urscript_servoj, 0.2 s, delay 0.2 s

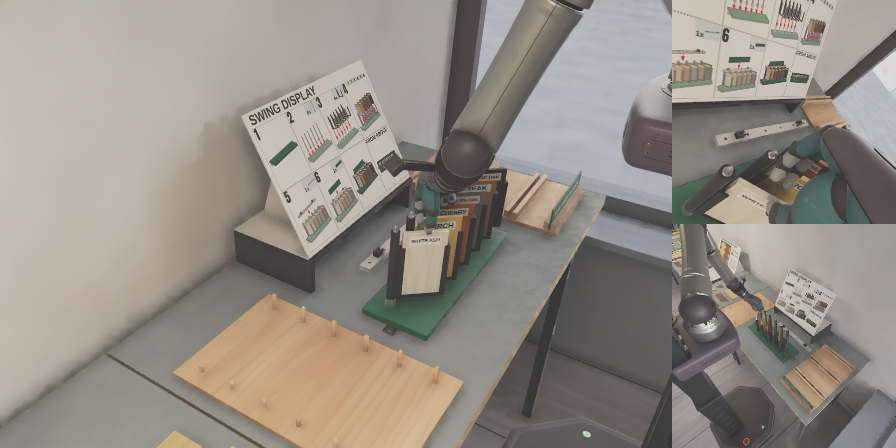R joints -61 61 -13 101 134 -40 -33, 418 235 188, 5 -5 -100, 62 -78 7, 17, tips 15 31 124, 24 62 126, 6 63 126, -10 40 66, -21 39 60. Torso joints 956. Base. Camera 31 1121 773, 47 -71 -53, -83 -56 1
servoj([-1.0652, 1.0570, -0.2232, 1.7680, 2.3304, -0.7067, -0.5730])
rq_move(210)
set_thumb([0.015, 0.031, 0.124])
set_index([0.024, 0.062, 0.126])
set_middle([0.006, 0.063, 0.126])
set_ring([-0.010, 0.040, 0.066])
set_little([-0.021, 0.039, 0.060])
set_torso([0.956])
set_base([0.000, 0.000, 0.0000])

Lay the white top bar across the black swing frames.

servoj([-1.0893, 0.8884, -0.3897, 1.9833, 2.0547, -0.4766, -0.6150])
rq_move(130)
set_thumb([0.015, 0.016, 0.124])
set_index([0.024, 0.078, 0.126])
set_middle([0.006, 0.078, 0.126])
set_ring([-0.010, 0.041, 0.066])
set_little([-0.021, 0.039, 0.059])
set_base([0.000, 0.000, -0.0002])
